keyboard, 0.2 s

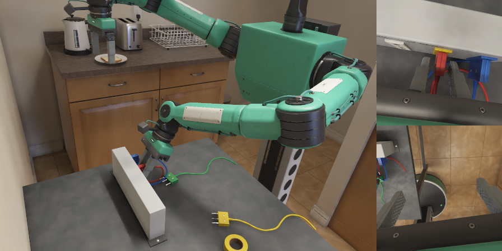R -262 283 930, 0 100 0, -62 0 78, 110. L -99 576 701, -43 87 -25, -51 0 86, 28. Camera 638, 4 50 87, 100 -8 0

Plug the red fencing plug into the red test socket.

L> a2 f4 s1
